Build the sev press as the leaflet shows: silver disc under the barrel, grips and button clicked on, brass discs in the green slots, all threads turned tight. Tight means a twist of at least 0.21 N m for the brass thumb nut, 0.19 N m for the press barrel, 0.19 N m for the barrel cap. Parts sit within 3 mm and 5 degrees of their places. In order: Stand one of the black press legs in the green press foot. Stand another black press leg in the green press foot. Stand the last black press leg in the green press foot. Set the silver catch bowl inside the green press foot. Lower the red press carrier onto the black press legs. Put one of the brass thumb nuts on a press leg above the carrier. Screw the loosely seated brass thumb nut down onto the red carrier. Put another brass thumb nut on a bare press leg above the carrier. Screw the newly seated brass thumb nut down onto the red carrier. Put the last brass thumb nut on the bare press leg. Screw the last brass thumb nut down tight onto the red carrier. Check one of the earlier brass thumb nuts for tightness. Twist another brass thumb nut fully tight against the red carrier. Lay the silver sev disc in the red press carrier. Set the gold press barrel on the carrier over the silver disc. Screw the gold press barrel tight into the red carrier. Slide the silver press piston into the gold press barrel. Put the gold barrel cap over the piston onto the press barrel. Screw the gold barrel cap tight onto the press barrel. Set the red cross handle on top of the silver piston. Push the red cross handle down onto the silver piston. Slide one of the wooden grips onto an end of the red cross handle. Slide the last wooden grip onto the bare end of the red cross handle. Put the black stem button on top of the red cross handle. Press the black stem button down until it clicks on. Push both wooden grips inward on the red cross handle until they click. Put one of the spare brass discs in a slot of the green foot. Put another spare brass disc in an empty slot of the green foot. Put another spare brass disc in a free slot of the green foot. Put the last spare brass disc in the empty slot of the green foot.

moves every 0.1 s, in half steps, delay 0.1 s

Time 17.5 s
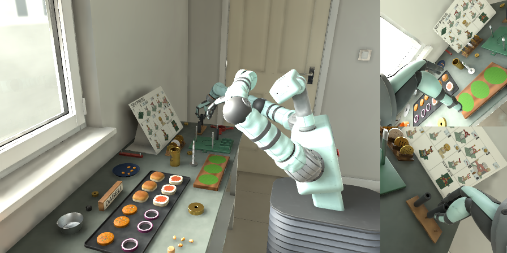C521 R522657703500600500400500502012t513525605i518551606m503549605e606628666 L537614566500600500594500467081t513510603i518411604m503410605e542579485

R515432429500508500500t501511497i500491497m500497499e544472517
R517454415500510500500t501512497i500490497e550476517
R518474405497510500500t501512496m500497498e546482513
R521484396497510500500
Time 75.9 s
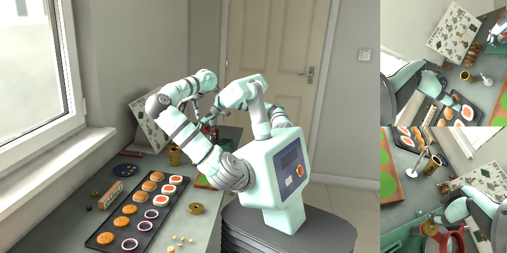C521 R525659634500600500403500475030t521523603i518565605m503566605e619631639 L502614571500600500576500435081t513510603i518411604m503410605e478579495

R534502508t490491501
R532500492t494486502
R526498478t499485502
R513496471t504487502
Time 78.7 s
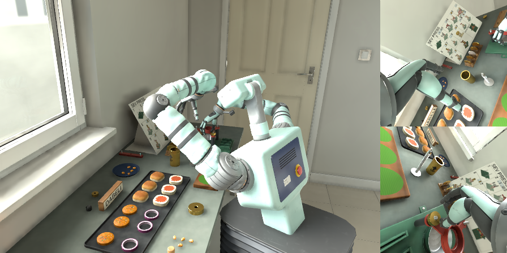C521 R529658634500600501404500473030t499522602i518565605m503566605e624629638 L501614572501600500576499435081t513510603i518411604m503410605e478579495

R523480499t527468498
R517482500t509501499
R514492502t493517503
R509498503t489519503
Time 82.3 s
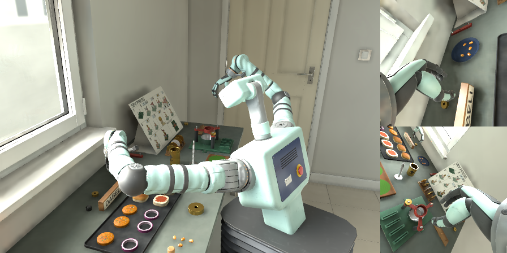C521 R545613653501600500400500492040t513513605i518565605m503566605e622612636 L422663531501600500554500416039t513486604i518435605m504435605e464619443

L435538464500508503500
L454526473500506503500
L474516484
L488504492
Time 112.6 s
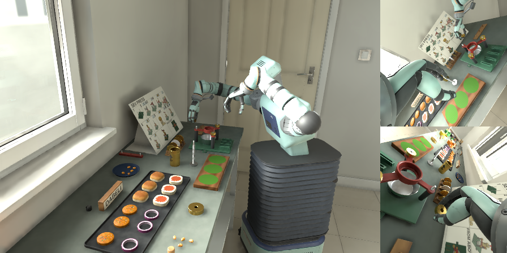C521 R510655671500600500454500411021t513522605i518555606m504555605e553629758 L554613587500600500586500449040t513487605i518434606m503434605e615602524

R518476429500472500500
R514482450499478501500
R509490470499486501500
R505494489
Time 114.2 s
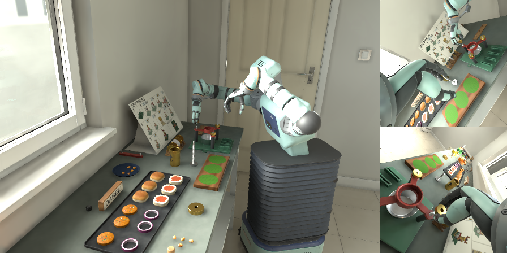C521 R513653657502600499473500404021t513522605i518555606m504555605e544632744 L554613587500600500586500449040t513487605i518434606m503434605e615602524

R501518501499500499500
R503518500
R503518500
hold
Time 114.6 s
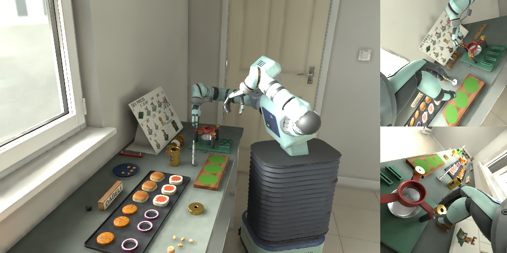C521 R513657657503600498473499404021t513522605i518555606m504555605e544635745 L554613587500600500586500449040t513487605i518434606m503434605e615602524

R501500501
R501498501
hold
Rt500509498i500493498m500497499
Rt500503500i500498500m500499500
Rt500499500i500501500m500501500
Rt500499500i500501500
Rt500498500i500502500m500502500
Rt500498500i500502500m500503500
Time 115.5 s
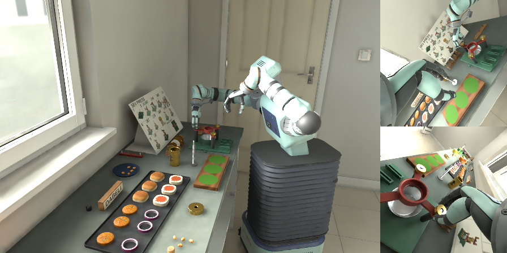C521 R513658657503600498473499404025t513519605i518557606m503556605e544635745 L554613587500600500586500449040t513487605i518434606m503434605e615602524

Rt500495500i500507500m500506500
Rt500494499i500509499m500508500
Ri500507499
Rt500497500m500504500
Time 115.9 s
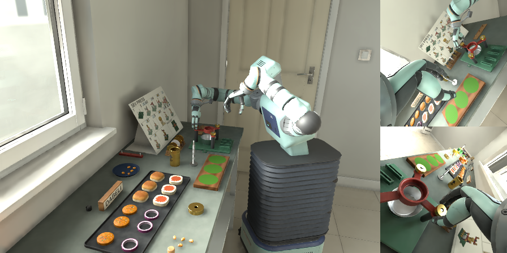C521 R513658657503600498473499404036t513515604i518564605m503563605e544635745 L554613587500600500586500449040t513487605i518434606m503434605e615602524

Ri500501500
hold
R504498498
R509500484503500503500
R515500467503500506500
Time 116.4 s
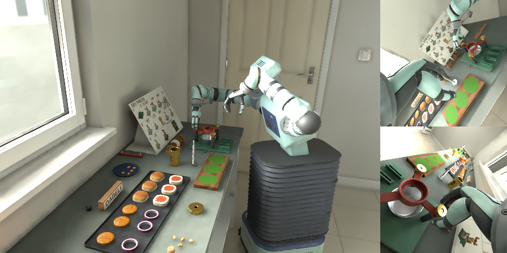C521 R514659655502600499473500404041t513512605i518566605m503565605e543635744 L554613587500600500586500449040t513487605i518434606m503434605e615602524

R510498463
R500498467t500502500
R489498473
R480498481t497508499
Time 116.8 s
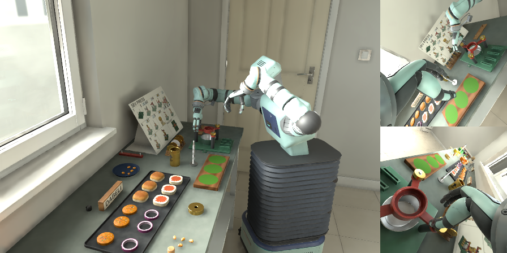C521 R514659649501600500473500404046t516507605i518566605m503565605e541635739 L555613587500600500586500449040t513487605i518434606m503434605e615602524

R471498492t495509499
R470498505t494506499
R475498521t492501500
R485500530t492497500
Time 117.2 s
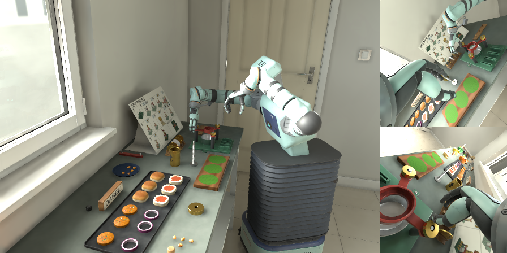C521 R509659647501600500473500404034t516520604i518566605m503566605e540635735 L554613587500600500586500449040t513487605i518434606m503434605e615602524

R500500535t494494500
R514498532t497491501
R523496522t500490501
R529496511t503492501
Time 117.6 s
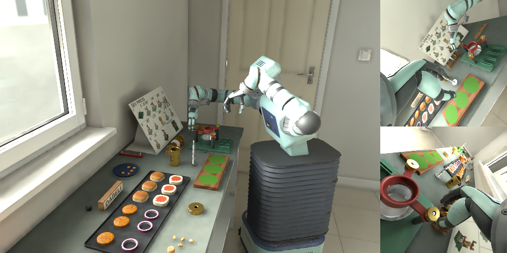C521 R509659654500600499473499404038t506515604i518566605m503565605e542635741 L554613587500600500586500449040t513487605i518434606m503434605e616602524

R530498498t506494501
R526498484t508497501
R518498475t508501501
R505498472t507504500
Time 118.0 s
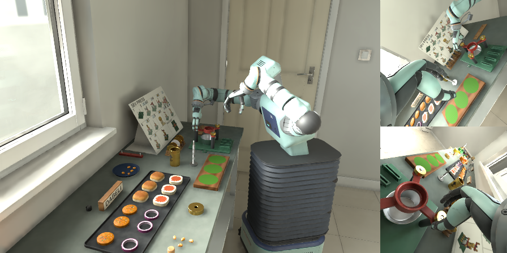C521 R514659651500600500473500404049t511505605i518566605m503566605e542635741 L554613587500600500586500449040t513487605i518434606m503434605e615602524

R492496473t505508500
R481496479t502510500
R473498491t498511500
R472498504t495508499
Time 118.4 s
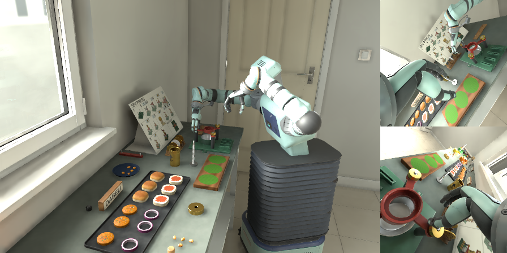C521 R511659647501600499473500404041t521512605i518566605m503566605e540635736 L555613587500600500586500449040t513487605i518434606m503434605e615602524

R475500521t493504500
R482500530t492500500
R497500535t491494501
R511500532t493490501
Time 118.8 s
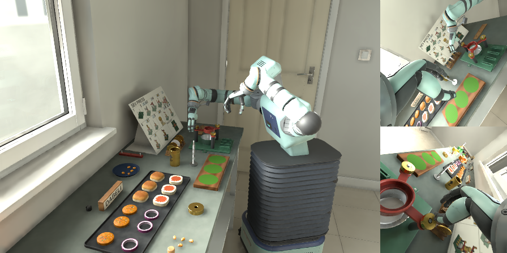C521 R507659651501600500473500404029t512524603i518566605m503566605e541635738 L554613587500600500586500449040t513487605i518434606m503434605e615602524

R525498523t497487501
R530498512t501487501
R532498498t505490501
R528496485t507495501
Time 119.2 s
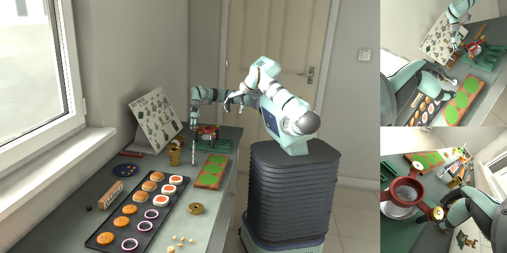C521 R512659654500600499473500404043t505511604i518566605m503566605e542635742 L554613587500600500586500449040t513487605i518434606m503434605e615602524

R515496476t507499500
R502498472t506503500
R491498475t504506500
R481498479t501510500
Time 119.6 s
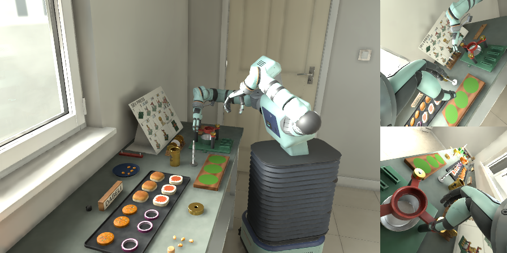C521 R514659648501600499473500404051t517502604i518566605m503566605e541635738 L554613587500600500586500449040t513487605i518434606m503434605e615602524

R474498492t497512500
R470498505t495512500
R472498518t490511500
R480500530t487506500
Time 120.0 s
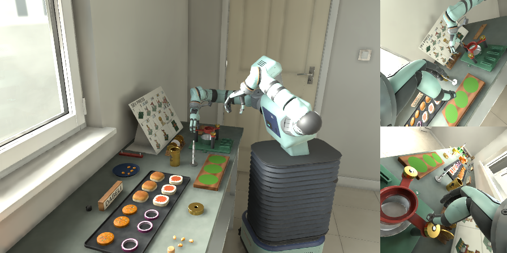C521 R510659647501600499472500404037t524517604i518566605m503566605e540635736 L555613587500600500586500449040t513487605i518434606m503434605e615602524

R494502536t486498500
R508502535t489492501
R523500528t493487502
R532498513t499486502
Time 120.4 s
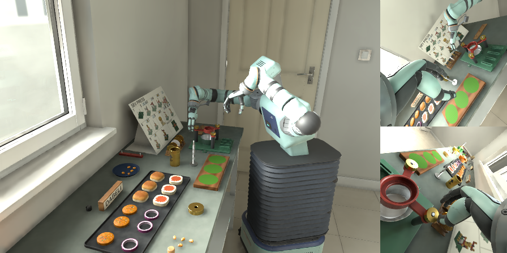C521 R509660653500600500473500404032t505521603i518566605m503566605e542635741 L554613587500600500586500449040t513487605i518434606m503434605e615602524

R532496498t503488501
R528496485t507492501
R518496475t510497501
R505498472t511502501
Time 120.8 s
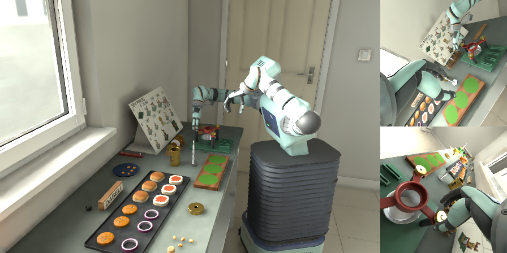C521 R514660652500600500473500404049t505505604i518566605m503566605e542635742 L554613587500600500586500449040t513487605i518434606m503434605e616602524

R492498473t509508501
R481498479t505512500
R473498491t500515500
R469498504t496514500
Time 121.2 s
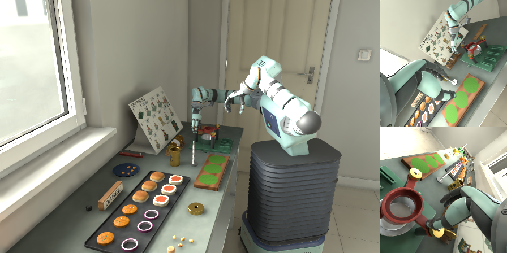C521 R512659647501600499473500404048t523505604i518566605m503566605e540635737 L555613587500600500586500449040t513487605i518434606m503434605e615602524

R472500518t493510500
R480502530t491503500
R495502537t490496501
R510502537t488489502
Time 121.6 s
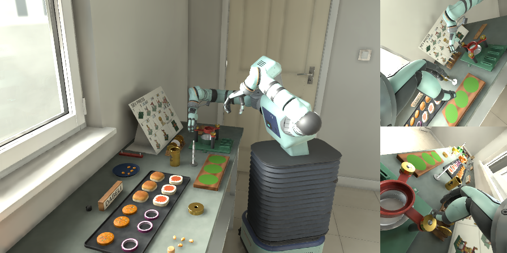C521 R508659650501600499472500404022t519531601i518566605m503566605e541635738 L554613586500600501586500449040t513487605i518434606m503434605e615602524

R522502529t488481503
R530502520t493475504
R534502505t500474503
R531498488t505481501
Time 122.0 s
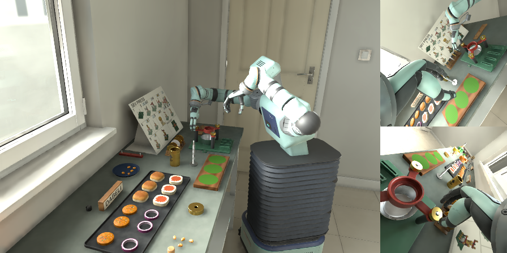C521 R512660654500600500473500404042t501512604i518566605m503566605e543635742 L554613588500600500586500449040t513487605i518434606m503434605e615602524

R519496474t509490500
R503498470t509496500
R491498475t509503501
R480498481t506508501
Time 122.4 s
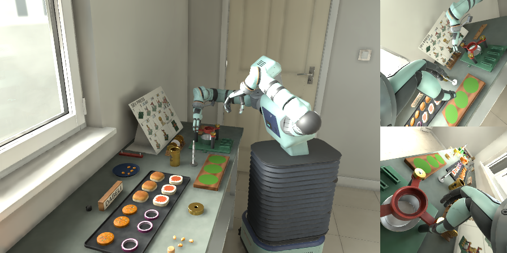C521 R514660648501600500473500404055t515498604i518566605m503566605e541635738 L555613587500600500586500449040t513487605i518434606m503434605e615602524

R471498492t501511501
R469498504t496514500
R472500518t493514500
R478500529t488511500
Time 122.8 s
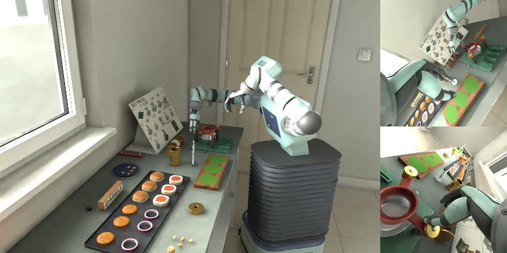C521 R509659647501600499472500404041t531512603i518566605m503566605e540635736 L555613587500600500586500449040t513487605i518434606m503434605e615602524

R490500537t484505501
R504502540t482497502
R515504534t482488503
R521504525t481478504
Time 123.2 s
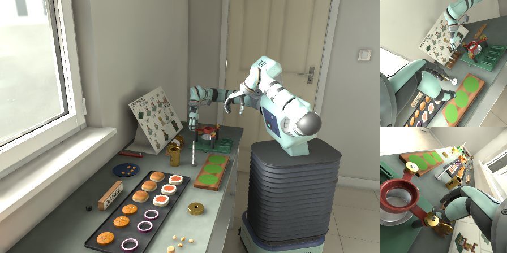C521 R510659652501600499472499404017t522536599i518566605m503566605e542635741 L555613586500600501586500449040t513487605i518434606m503434605e615602524

R515504519t478471504
Rt480465503
Rt482459503
Rt483454502
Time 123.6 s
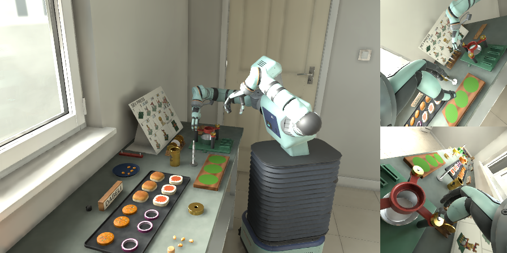C521 R513659652501600499473499404015t512538598i518566605m503566605e542635742 L555613586500600501586500449040t513487605i518434606m503434605e615602524

Rt484449500
Rt487446498
Rt488446497
R494506524t489447497
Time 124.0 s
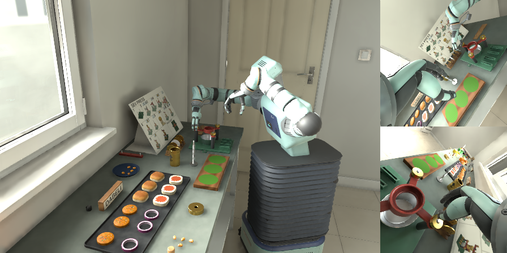C521 R513658651501600499473499404018t510535601i518566605m503566605e542634741 L555613586500600501586501449040t513487605i518434606m503434605e615602524

R495498526t490448497
R495488526501500501500t490449497
R498480526t491450497
R502478532t490452497
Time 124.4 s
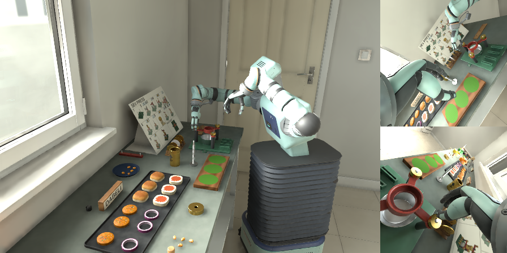C521 R512657651501600499473499404020t513534603i518566605m503566605e542634741 L554613586500600501586500449040t513487605i518434606m503434605e615602524

R507480542t491454497
R507500531t498480497
Rt506512502
Rt508520503
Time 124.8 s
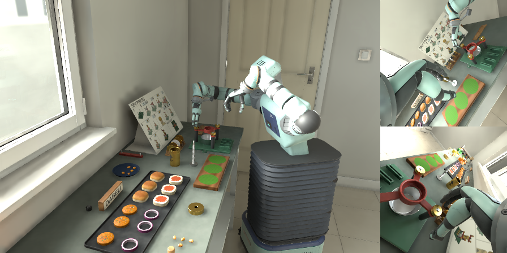C521 R513655658500600499473499404061t505492602i518566605m503566605e544632745 L555612589500600500586500449040t513487605i518434606m503434605e615602524

Rt506517502
Rt503510500
hold
hold
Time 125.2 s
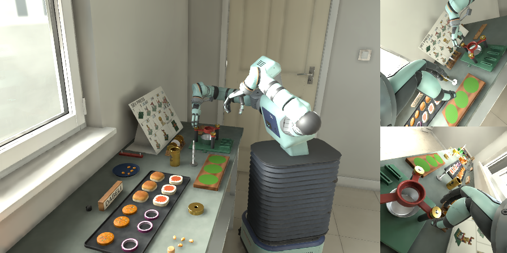C521 R513655657500600500473500404041t512512604i518566605m503566605e544632744 L554613587500600500586500449040t513487605i518434606m503434605e615602524

R502496504
hold
hold
hold
R503508500
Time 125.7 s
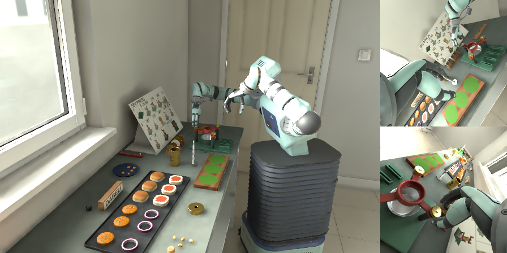C521 R513655657500600500473500404040t512513604i518566605m503566605e544632745 L554613587500600500586500449040t513487605i518434606m503434605e615602524

R501518499
R501520499501500501500
R501518501
hold
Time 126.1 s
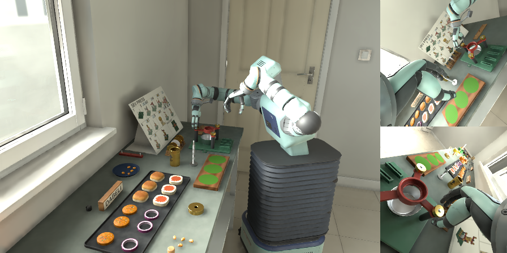C521 R513659657500600500473500404040t512513604i518566605m503566605e544634745 L554613587500600500586500449040t513487605i518434606m503434605e615602524

R503500500
R503498500
hold
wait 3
R501498499
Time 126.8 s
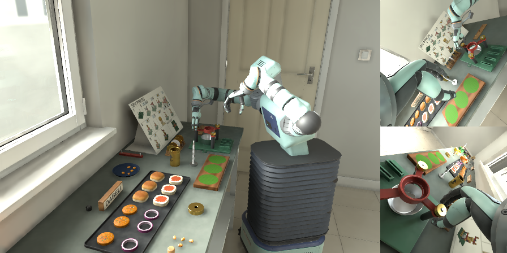C521 R513660657500600500473500404040t512513604i518566605m503566605e544635745 L554613587500600500586500449040t513487605i518434606m503434605e615602524

hold
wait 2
Ri500499500
R503496503499500499500t501507500i499495500m500498500
R503496506t500501500i500498500
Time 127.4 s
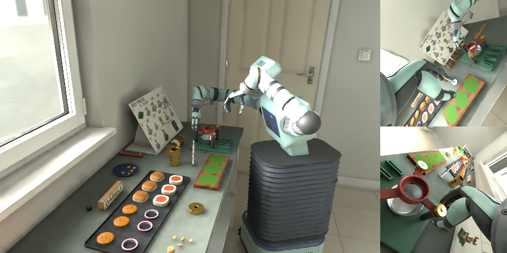C521 R513660656500600500473500404040t512513604i518566605m503566605e544635745 L554613587500600500586500449040t513487605i518434606m503434605e615602524

Rt500504500i500495500m500495500
Rt500503500i500495500
Rm500495500
Rt500503500i500495500m500495500
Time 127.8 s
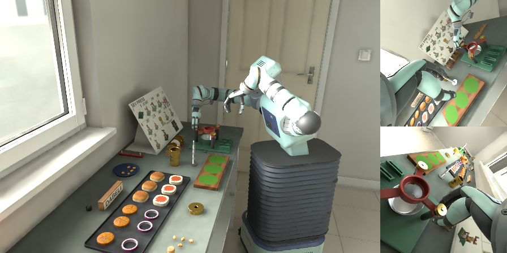C521 R513660657500600500473500404028t513518604i518559605m503560605e544635745 L554613587500600500586500449040t513487605i518434606m503434605e615602524

Rt500503500i500495500m500495500
Rt500503500i500497500m500495500
Rt500504500i500501500m500495500
Rt500499500i500498500m500499500
Rt501510498i500491498m500498499
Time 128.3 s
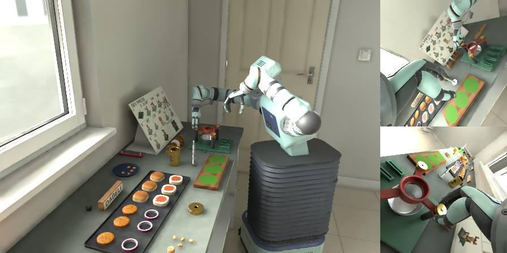C521 R513660657500600500473500404023t513521604i518558606m503555606e544635745 L554613587500600500586500449040t513487605i518434606m503434605e615602524

Rt502518495i499485496m500495498
Rt502520494i499485495m500494497
R503498500500508500500t502518494
R503498500500522500500t502519494i499485495m501493498
R501496501500532500500t503520494
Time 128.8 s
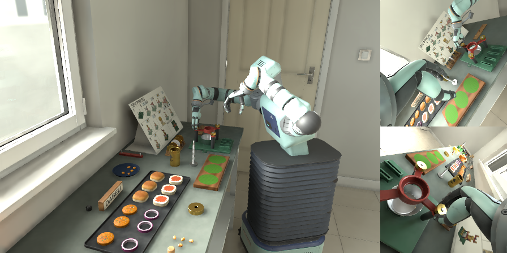C521 R513660657501600500469500405020t512522604i518555605m503554605e544635745 L554613587500600500586500449040t513487605i518434606m503434605e615602524

R501496501500536500500
R501498501500536500500t505522493i500484495m500492497
R501496501500534500500
R501496501500534500500t506525491i499483494m500491496
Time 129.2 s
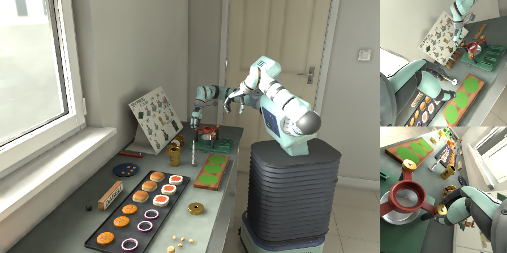C521 R513660657501600500445500417020t511522604i518555605m504554605e545631746 L554613587500600500586500449040t513487605i518434606m503434605e615602524

R501498501500536500500t506527490i498482493
R501498501500536500500t507527490
R501496501500536500500
R501496501500536500500
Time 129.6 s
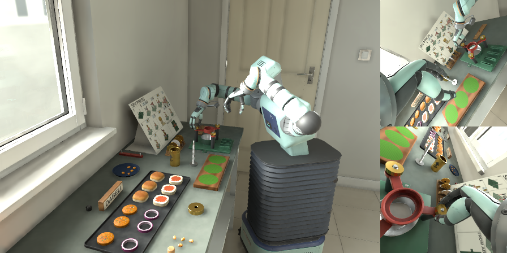C521 R513660657501600500425500434019t510522604i518554605m504554605e544628745 L554613587500600500586500449040t513487605i518434606m503434605e615602524

R501498501500536500500
R501496501501528501500
R501496501t509527490
hold
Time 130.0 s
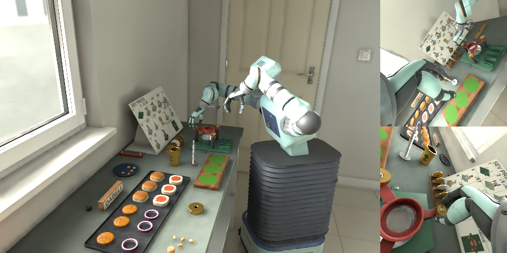C521 R513660657500600500412500452019t508522604i518554605m504554605e543625742 L554613587500600500586500449040t513487605i518434606m503434605e615602524

Rt511527490
hold
R503498503500510500500
R502498504500524500500t512527489
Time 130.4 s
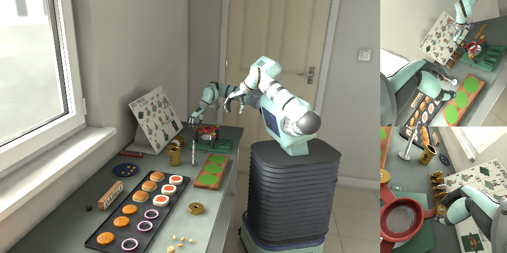C521 R513660657500600500411500454019t509522604i518554605m504554605e543624742 L554613587500600500586500449040t513487605i518434606m503434605e615602524

R502498504500532500500
R501498501500536500500
R501498501500536500500
R500498503500536500500
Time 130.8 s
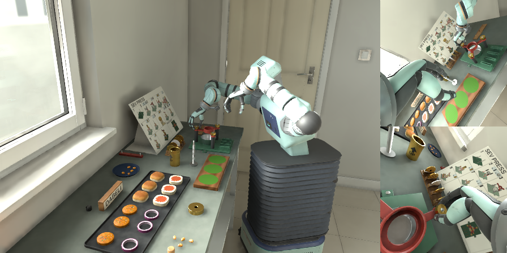C521 R513660657500600500403500474019t511522604i519554605m503554605e542621739 L555613587500600500586500449040t513487605i518434606m503434605e615602524

R500498503500536500500
R502498504500536500500t514527489
R502498504500538500500
R502496504500538500500
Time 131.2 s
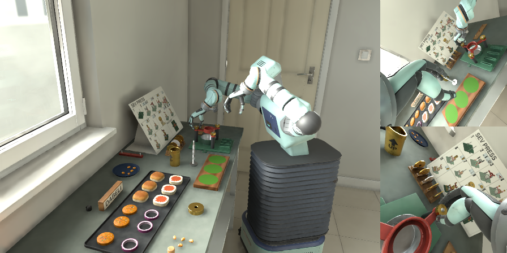C521 R513660657500600500400500504019t506523604i519554605m504554605e540615731 L554613587500600500586500449040t513487605i518434606m503434605e615602524

R503496503499528501500t518528489
R503496500499514501500
hold
R501496496500502500500t518527488i498481492m500495498
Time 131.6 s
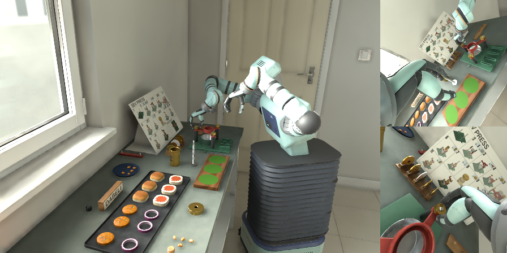C521 R513660658500600500401500516017t507523604i519554605m504551604e540612729 L554613587500600500586500449040t513487605i518434606m503434605e615602524

hold
hold
R501496499
R501498501t513521493i498485495m500497499
R501498501t505507499i499495499m500499500
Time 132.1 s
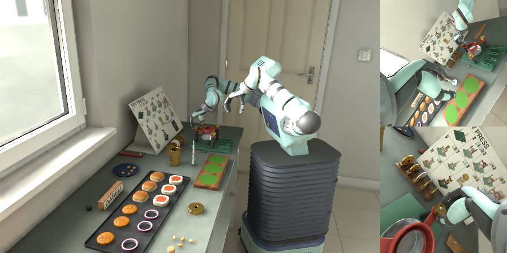C521 R513660658500600500401500516016t508524603i519554605m503551604e540612729 L554613587500600500586500449040t513487605i518434606m503434605e615602524

Rt499499500i500501500m500501500
Rt500498500m500502500
Rt500498500i500502500m500503500
Rt500498500i500502500m500503500
